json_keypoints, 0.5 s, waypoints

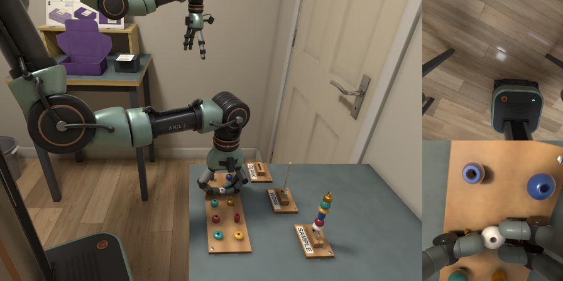R 453 -374 8, 0 1 -100, 99 -17 0, 11, tips 0 -16 129, 12 13 130, -12 11 130. L 656 237 208, 0 0 -100, 0 -100 0, 126, tips 0 75 145, 12 -74 147, -12 -74 147. Base. Camera 154 -836 502, 42 74 -52, 88 -46 4
{"right": {"points": [452.4, -375.5, 127.9, 437.3, -371.8, 7.9, 468.0, -377.1, 7.9], "thumb": [0.0, -15.9, 128.6], "index": [11.5, 13.2, 130.5], "middle": [-11.5, 11.4, 129.7]}, "left": {"points": [656.7, 236.7, 327.9, 656.4, 163.9, 207.8, 656.5, 310.0, 208.1], "thumb": [0.0, 75.1, 145.4], "index": [11.5, -74.1, 146.5], "middle": [-11.5, -74.1, 146.5]}, "base": [0.0, 0.0, 0.000]}

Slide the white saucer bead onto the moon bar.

{"right": {"points": [453.6, -375.2, 144.4, 444.1, -372.5, 24.4, 463.8, -375.9, 24.4], "thumb": [0.0, -13.2, 127.7], "index": [11.5, 9.6, 129.3], "middle": [-11.5, 9.9, 129.3]}, "left": {"points": [657.2, 236.8, 327.7, 656.8, 164.0, 207.5, 656.9, 310.1, 207.9]}}
